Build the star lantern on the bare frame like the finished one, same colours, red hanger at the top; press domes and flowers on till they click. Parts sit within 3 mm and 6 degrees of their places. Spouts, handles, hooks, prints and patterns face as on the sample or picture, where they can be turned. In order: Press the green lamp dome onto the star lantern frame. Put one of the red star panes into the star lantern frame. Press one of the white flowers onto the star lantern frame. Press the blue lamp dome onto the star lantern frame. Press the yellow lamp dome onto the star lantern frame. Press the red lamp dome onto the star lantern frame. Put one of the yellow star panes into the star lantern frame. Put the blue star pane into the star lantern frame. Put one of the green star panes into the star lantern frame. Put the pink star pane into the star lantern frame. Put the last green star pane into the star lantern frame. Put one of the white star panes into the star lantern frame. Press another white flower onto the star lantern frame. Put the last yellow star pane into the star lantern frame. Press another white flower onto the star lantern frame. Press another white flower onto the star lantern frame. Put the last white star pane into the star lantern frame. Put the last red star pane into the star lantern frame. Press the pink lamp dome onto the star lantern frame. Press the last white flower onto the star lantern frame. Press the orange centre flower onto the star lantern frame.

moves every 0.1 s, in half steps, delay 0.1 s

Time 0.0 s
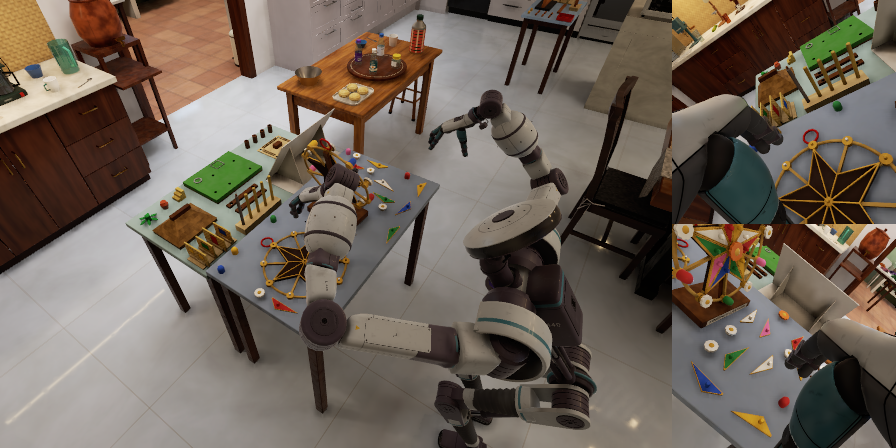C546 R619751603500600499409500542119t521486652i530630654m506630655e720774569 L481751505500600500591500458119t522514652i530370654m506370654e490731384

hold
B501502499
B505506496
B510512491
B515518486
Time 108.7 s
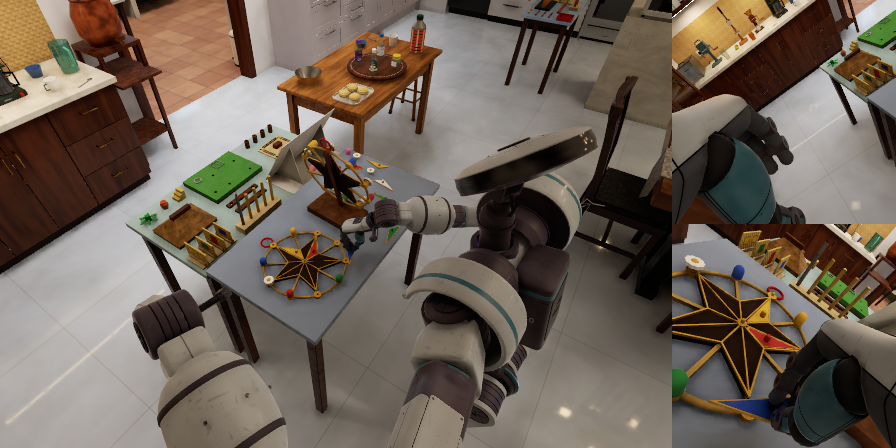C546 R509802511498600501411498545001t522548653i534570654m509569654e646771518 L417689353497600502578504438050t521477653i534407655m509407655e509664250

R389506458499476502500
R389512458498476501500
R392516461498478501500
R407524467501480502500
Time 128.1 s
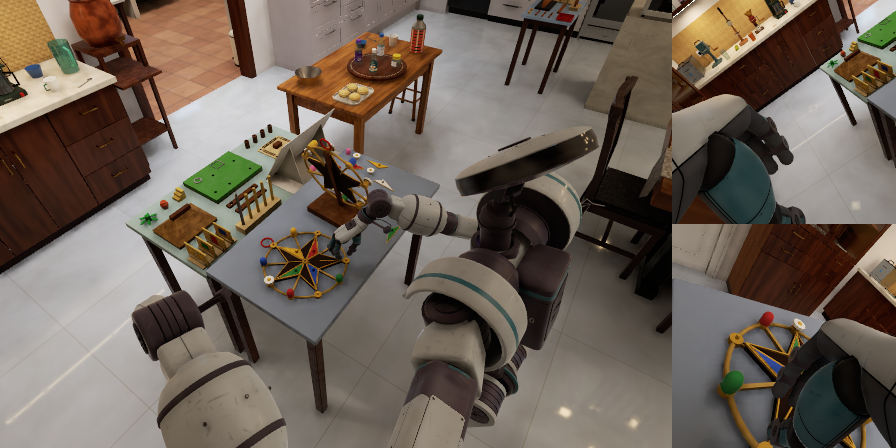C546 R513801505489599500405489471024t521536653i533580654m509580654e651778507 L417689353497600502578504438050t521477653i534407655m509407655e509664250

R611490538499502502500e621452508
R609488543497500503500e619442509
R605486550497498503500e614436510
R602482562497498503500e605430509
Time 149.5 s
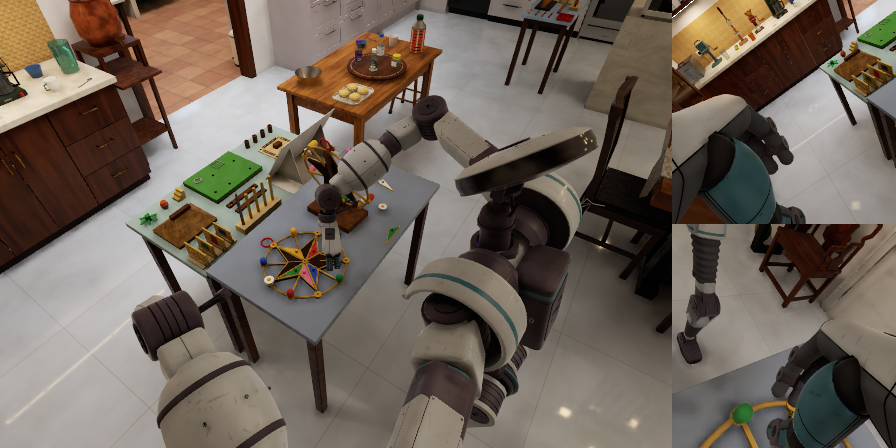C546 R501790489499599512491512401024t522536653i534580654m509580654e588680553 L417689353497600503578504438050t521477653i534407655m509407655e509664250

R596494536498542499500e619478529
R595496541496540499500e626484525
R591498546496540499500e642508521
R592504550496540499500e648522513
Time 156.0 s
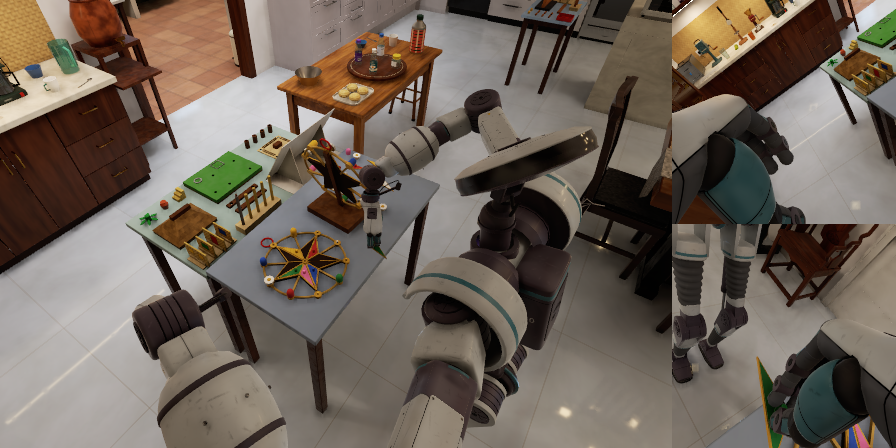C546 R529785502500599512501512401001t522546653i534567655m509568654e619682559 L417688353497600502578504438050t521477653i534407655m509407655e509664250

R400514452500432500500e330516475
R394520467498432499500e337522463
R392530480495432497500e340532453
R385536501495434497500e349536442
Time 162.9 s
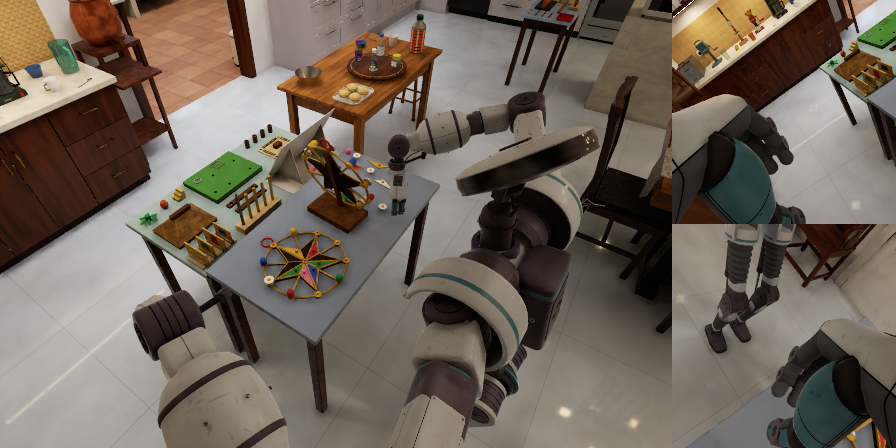C546 R562781553503598522479522405024t521535653i534580655m509580655e664681553 L417688353497600502578504438050t521477653i534407655m509407655e509664250

R509522608502540499500e502506499
R505522609500542500500e490506503
R501526608499542502500e483508505
R499530609497540503500e475512507
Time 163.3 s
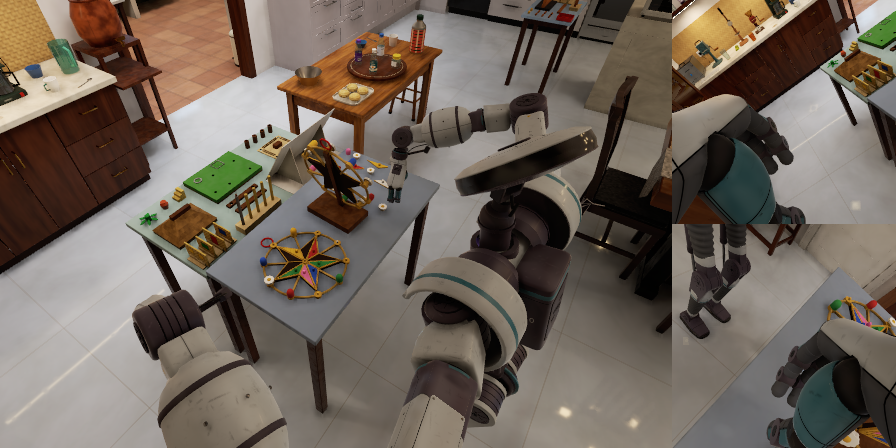C546 R564785575509598520452522415024t521535653i534580655m509580655e663683554 L417688353497600502578504438050t521477653i534407655m509407655e509664250

R494530608495540506500e467514510
R494536606493540506500
R490536607494538508500
R489536605493538511500
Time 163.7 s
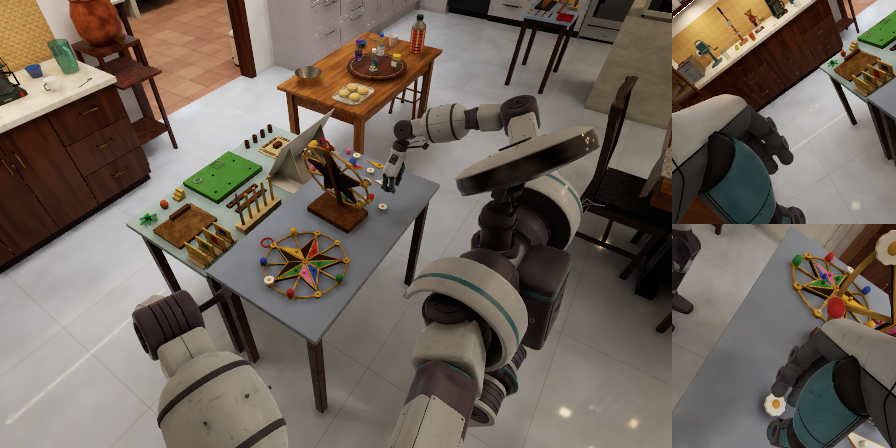C546 R564792597511599512429516431024t521535653i534580655m509580655e655687556 L417689353497600502578504438050t521477653i534407655m509407655e509664250

R489538603493538512500
R486540602494538514500e444540508
R484540603496536514500e439552506
R484540601496536516500e437574500
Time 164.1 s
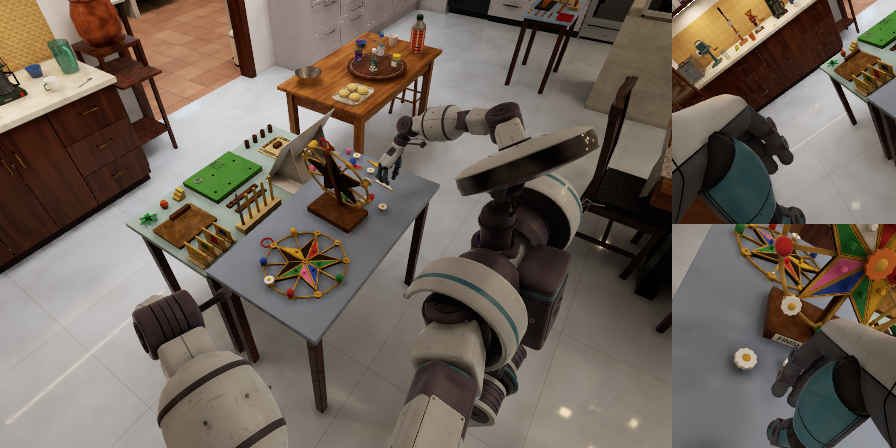C546 R561799618504600503412505452024t521535653i534580655m509580655e643696557 L417689353497600502578504438050t521477653i534407655m509407655e509664250

R486540587496534514500e439584493
R489538568498526513500e445576489
R492532542500516508500e458554492
R495516518501508504500
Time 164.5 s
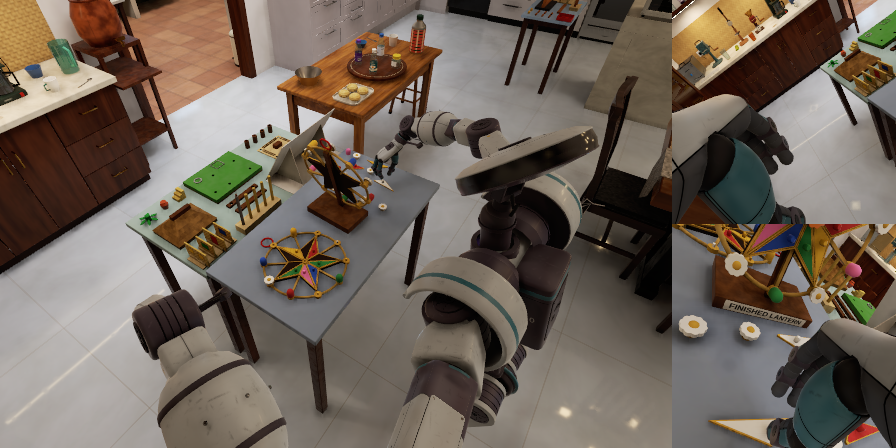C546 R558807634496600499404496471024t521535653i534580655m509580655e631711556 L417689353497600502578504438050t521477653i534407655m509407655e509664250

R495502504
hold
hold
hold
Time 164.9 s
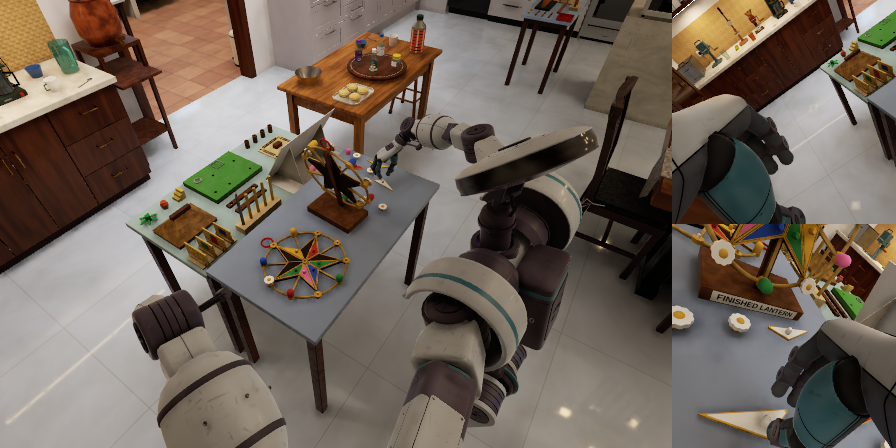C546 R558808636495600500404495473024t521535653i534580655m509580655e630712556 L417688353497600502578504438050t521477653i534407655m509407655e509664250

hold
hold
hold
R500500500
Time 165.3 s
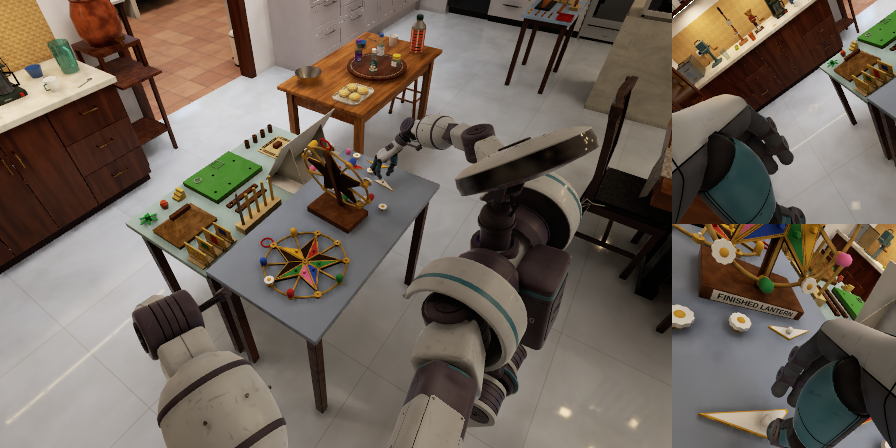C546 R558808636495600500404495473024t521535653i534580655m509580655e630712556 L417689353497600502578504438050t521477653i534407655m509407655e509664250

hold
hold
R500516500
R500528500e487530491
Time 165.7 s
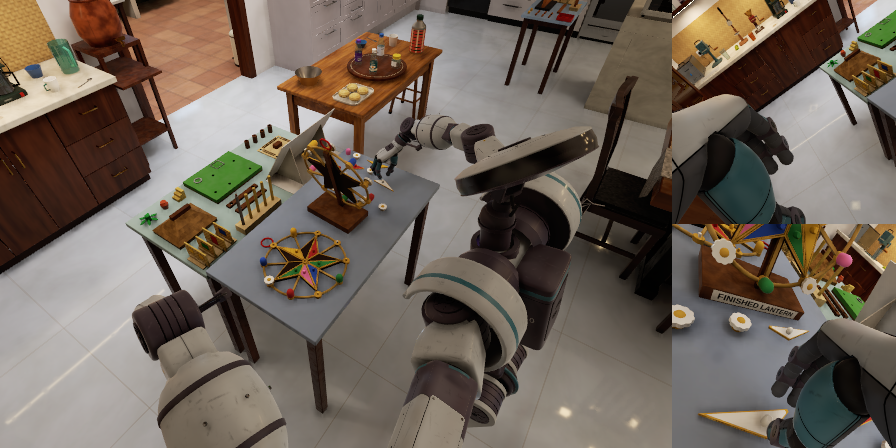C546 R558809636495600500404495473024t521535653i534580655m509580655e630712555 L417688353497600502578504438050t521477653i534407655m509407655e509664250

R499536498e483538491
R500532500e483534491
R500526500
R501520502
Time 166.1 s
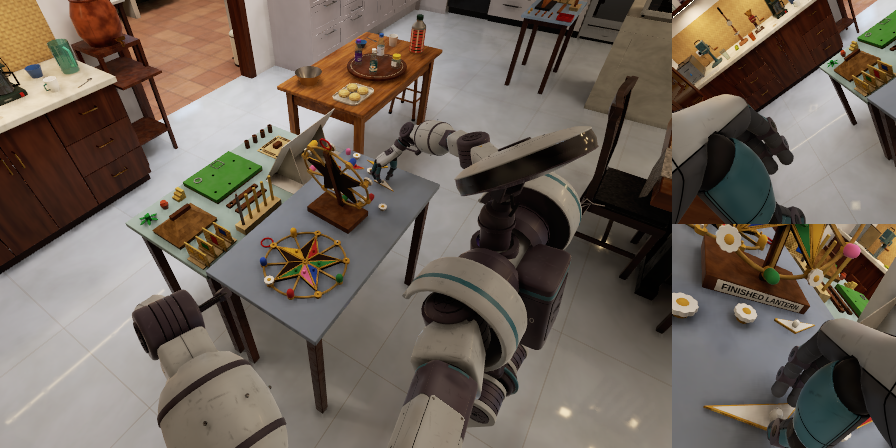C546 R558816635495600500404495473024t521535653i534580655m509580655e626719553 L417689353497600502578504438050t521477653i534407655m509407655e509664250

R498510501
hold
hold
Rt500503500i500498500m500498500
Rt500506500i500495500m500495500
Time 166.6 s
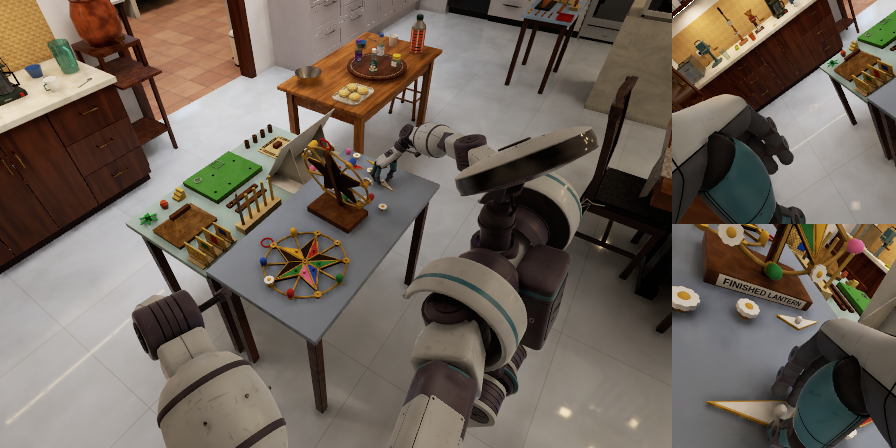C546 R558817635495600500404495473024t521535653i534580655m509580655e624720553 L417689353497600502578504438050t521477653i534407655m509407655e509664250

Rt500506500m500495500
Rt500506500i500495500m500494500
Rt500505500i500495500m500494500
Rt500505500i500495500m500494500
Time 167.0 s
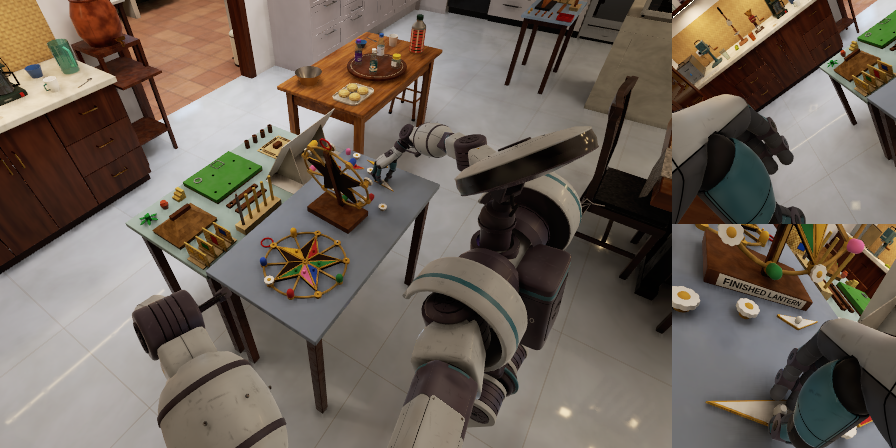C546 R558817636495600500404495473011t521543654i534574655m509574655e624720553 L417689353497600502578504438050t521477653i534407655m509407655e509664250

Rt500505500i500495500m500494500
Rt500505500i500494500m500494500
Rt500503499i499498499m500499499
Rt501507497i499497498m499498498
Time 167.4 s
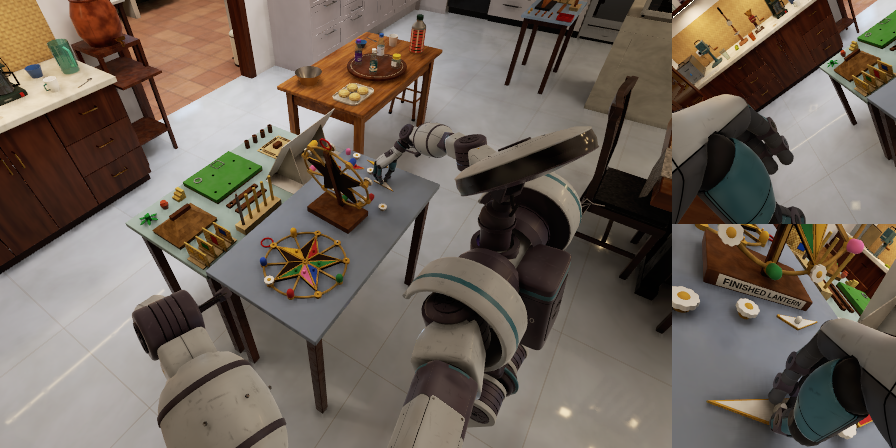C546 R558817636495600500404495473002t521546654i534570655m509567655e624720553 L417688353497600502578504438050t521477653i534407655m509407655e509664250

Rt501511496i498496498m499497497
hold
Ri499494498m500496498
Ri499493498
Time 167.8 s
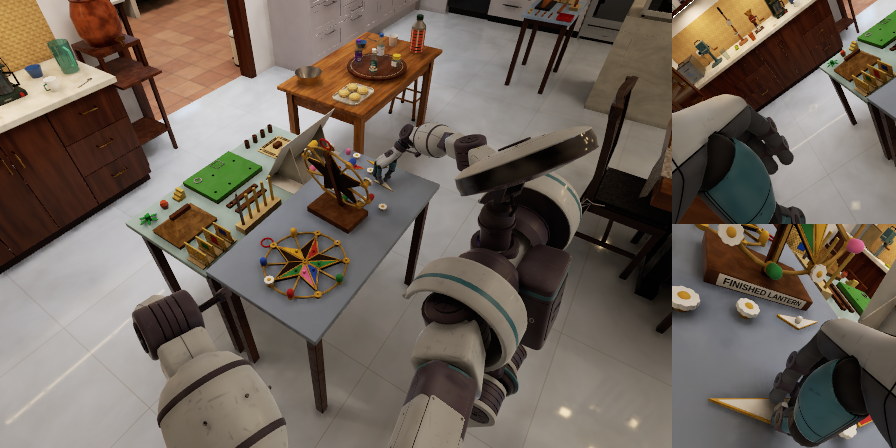C546 R558817636495600500404495473000t521548653i534571655m508567654e624720553 L417689353497600502578504438050t521477653i534407655m509407655e509664250

Rm500497499
hold
hold
R501486498
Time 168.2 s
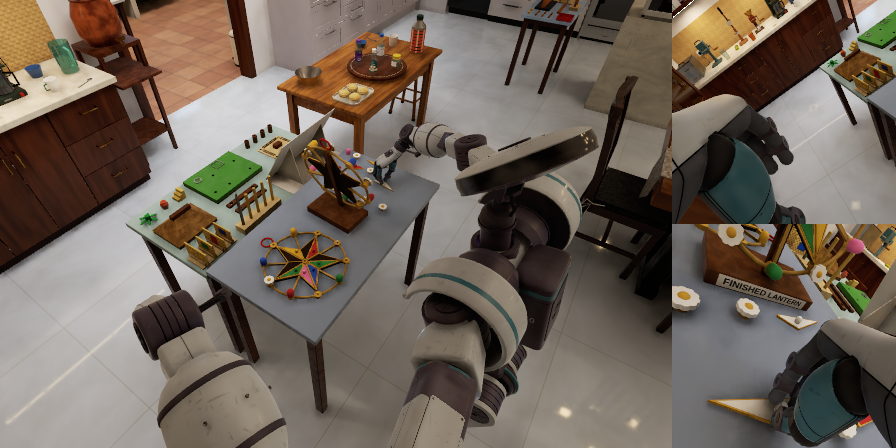C546 R558817636495600500404495473000t521548653i534570655m509567654e624720553 L417689353497600502578504438050t521477653i534407655m509407655e509664250

R504468493500498500500
R512446476501494498500
R519436453502490493500
R525430428503486491500
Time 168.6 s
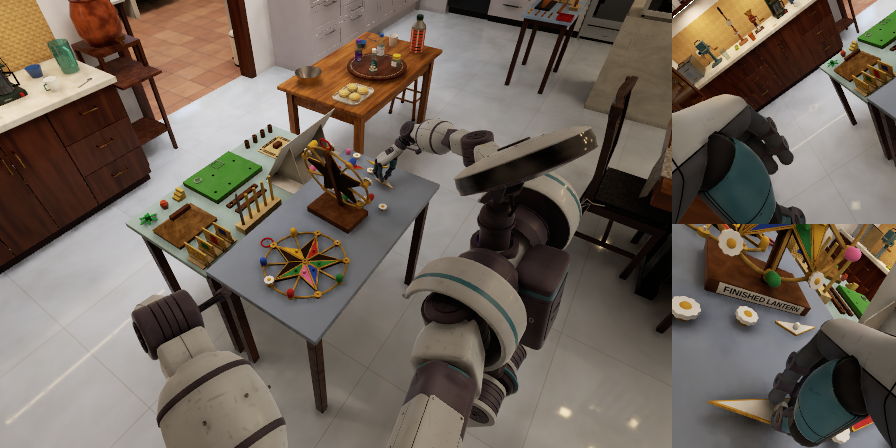C546 R559810632497600501404497471000t521548653i534570655m509567654e639712555 L417689353497600502578504438050t521477653i534407655m509407655e509664250

R528434410505480488500e610428497
R528442398504478486500e596434493
R525448393502478487500e582446488
R520456390503476489500
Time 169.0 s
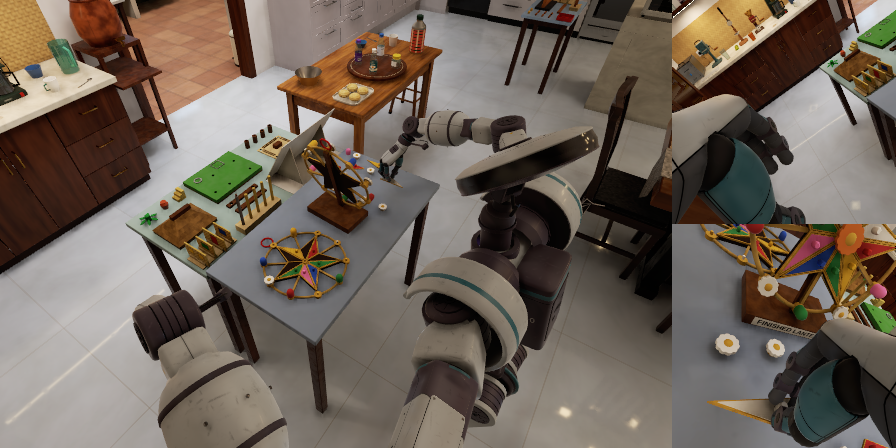C546 R565797615505600505409507459000t521548653i534570655m509567654e660699553 L417688353497600502578504438050t521477653i534407655m509407655e509664250

R517462389503474489500
R512466386503474491500
R507470383502474491500
R500476381502474493500
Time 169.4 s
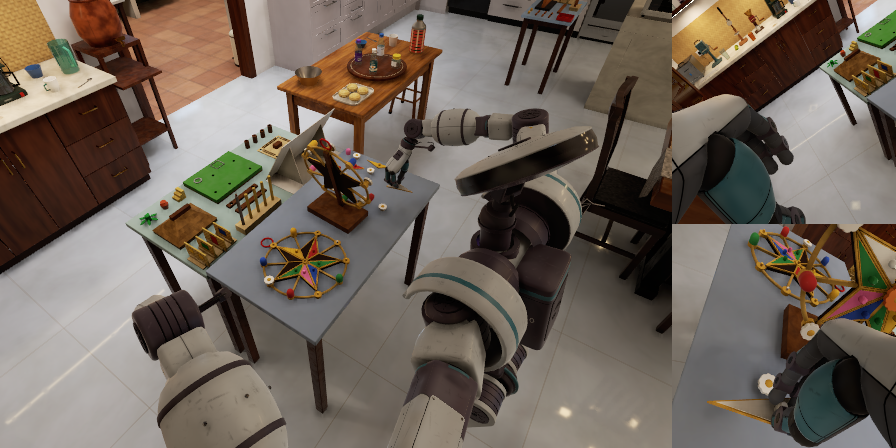C546 R569789592511599511418515444000t521548653i534570655m509567654e673693550 L417689353497600502578504438050t521477653i534407655m509407655e509664250

R492480381502474493500
R486488381501472496500
R479492381501470496500e500494500
R476496384501470496500e487496506
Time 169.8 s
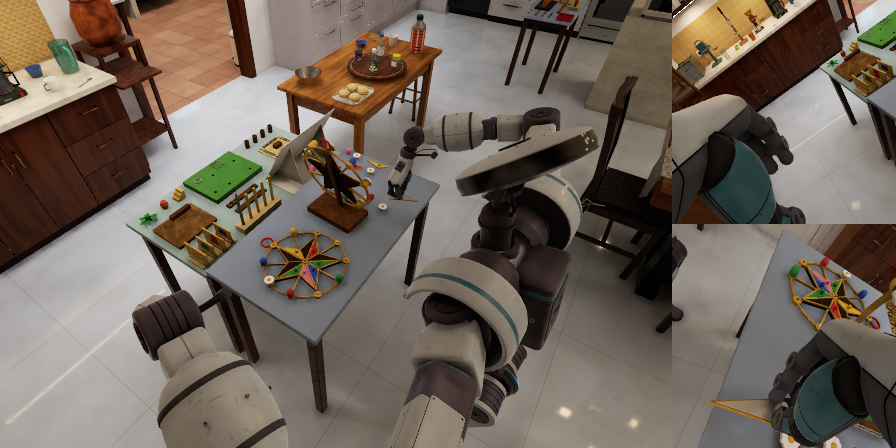C546 R567785568512598516431519430000t521548653i534570655m509567654e676691548 L417689353497600502578504438050t521477653i534407655m509407655e509664250

R468496386499470498500e476500511
R460502387498470499500
R453502391499468498500
R447502397500466500500
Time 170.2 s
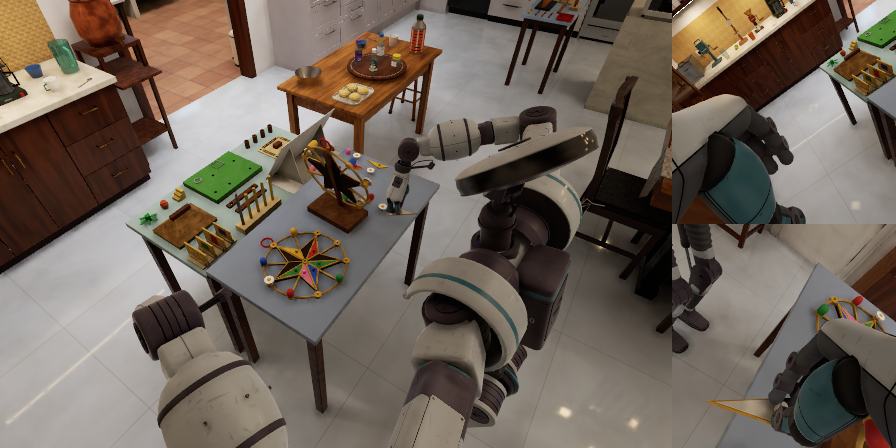C546 R560785545510598519448521417000t521548653i534570655m509567654e670693551 L417689353497600502578504438050t521477653i534407655m509407655e509664250

R443508398498466501500i498493497m500498500
R436510402496466499500e411522524
R429510406496464499500e397522524
R422512413498464501500e387524521
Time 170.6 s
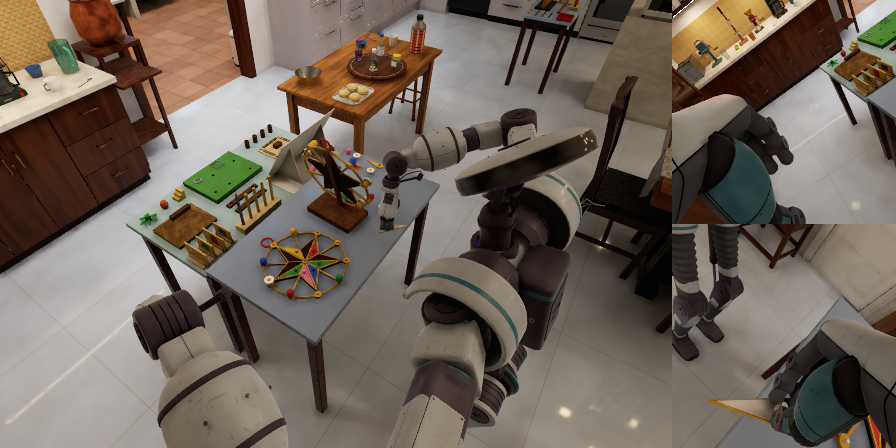C546 R548786524505598520470521407000t521548653i534570655m509567654e652697556 L417688353497600502578504438050t521477653i534407655m509407655e509664250

R419516417498464501500e379528515
R413512426496462501500e373528508
R408512429496462499500e367526502
R405516434496462499500e363528495 L500502500
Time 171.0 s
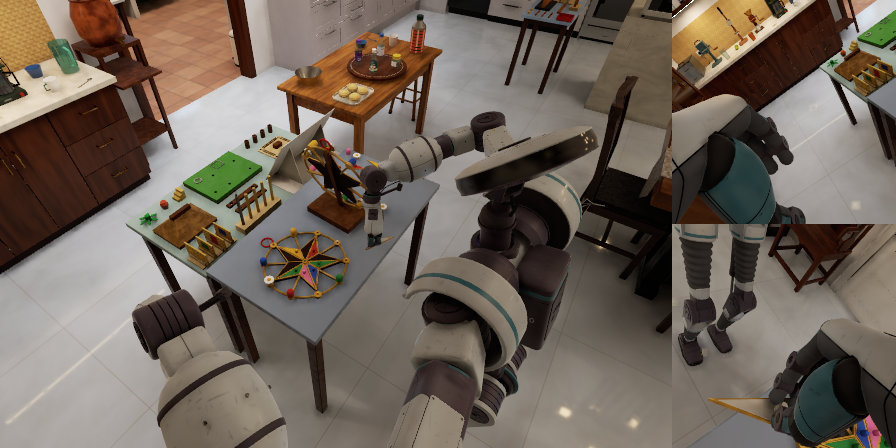C546 R531789507500598519496519402000t521548653i534570654m509567654e626703557 L417688353497600502578504438050t521477653i534407655m509407655e509664250

R403514439496462501500e363526486
R399514447496460501500e364526476
R396516452496460499500e361524466
R392516459496460499500e362522457
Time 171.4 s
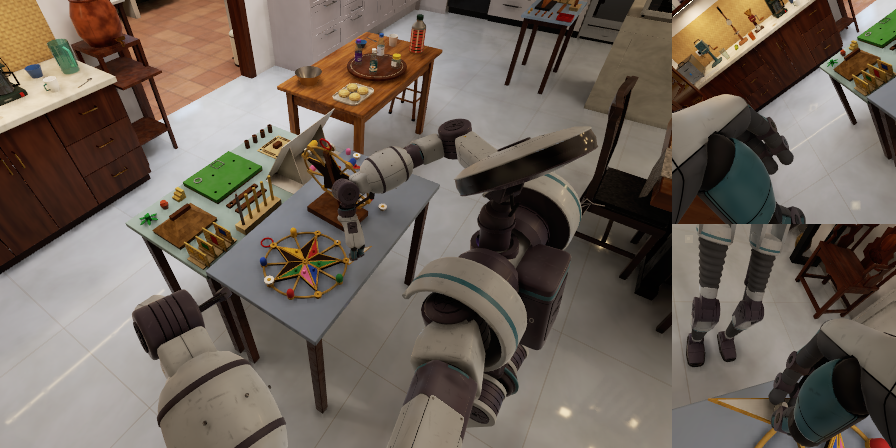C546 R510792495496599515523516404000t521548653i534570654m509567654e597708553 L417688353497600502578504438050t521477653i534407655m509407655e509664250

R392520465496460499500e364522450
R387518479495462497500e368518443
R386520494495462497500e372516436
R392520522493464496500e384514432
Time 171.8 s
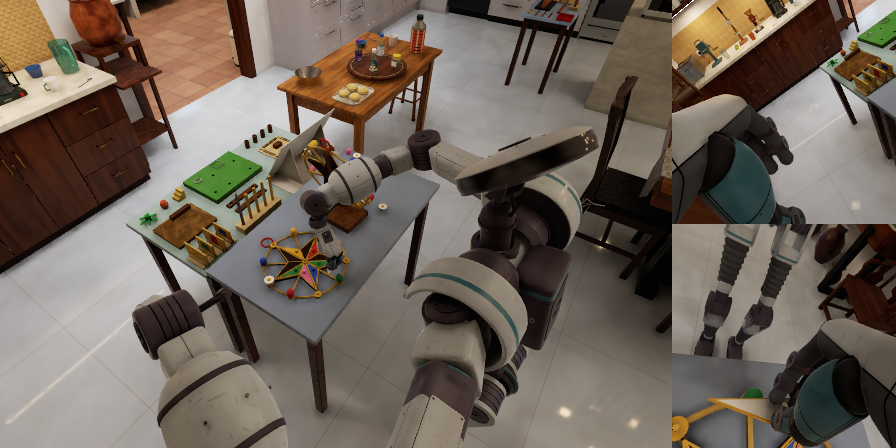C546 R488796489494599509549511414000t521548653i534570654m509567654e570712541 L417689353497600502578504438050t521477653i534407655m509407655e509664250

R399522547493468496500e396510431
R419520578494476495500e417506437
R439520597494484495500e432506445
R463522613496494495500e450506457
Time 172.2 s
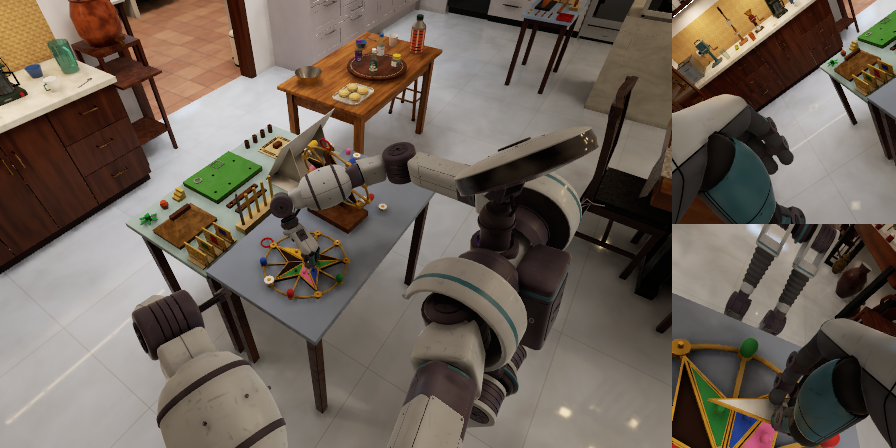C546 R469800499497600501566503425000t521548653i534570654m509567654e552714527 L417689353497600502578504438050t521477653i534407655m509407655e509664250

R478526617496498495500e456508459
R491528603499502496500
R497530580499504498500
R502534549
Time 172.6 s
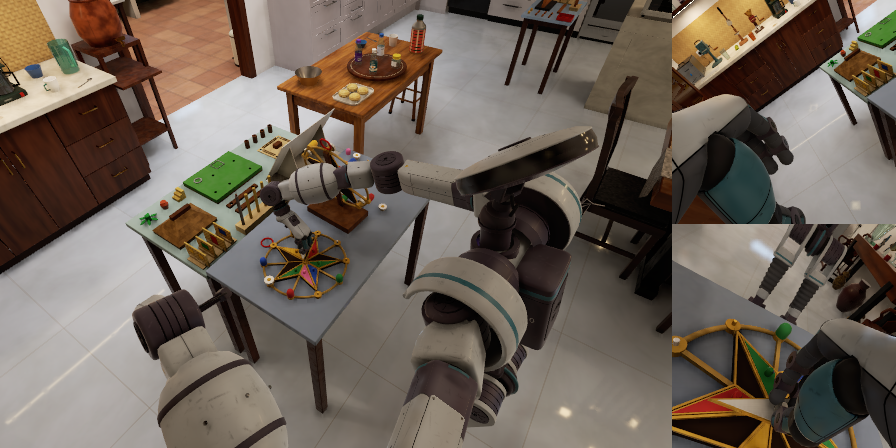C546 R464806519501600496567497426000t521548653i534570654m509567654e543717518 L417689353497600502578504438050t521477653i534407655m509407655e509664250

R503530524
R502522508
hold
hold
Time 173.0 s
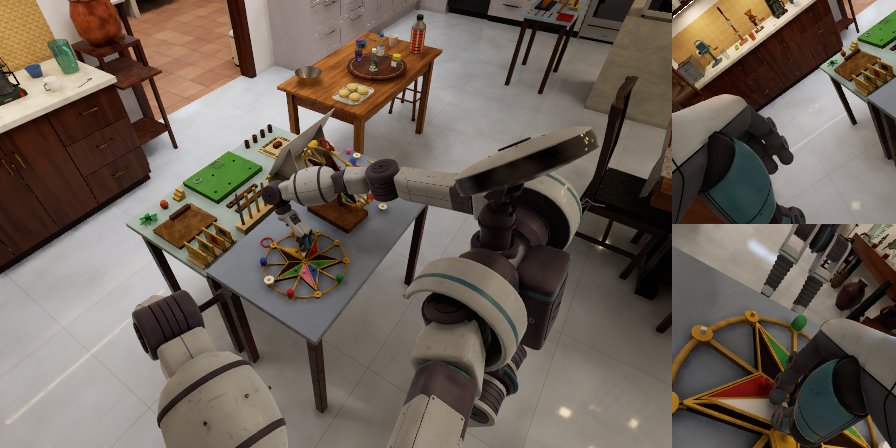C546 R465811524501600497567497426000t521548653i534570654m509567654e542720515 L417689353497600502578504438050t521477653i534407655m509407655e509664250

hold
R501500502
hold
R499500502498500499500
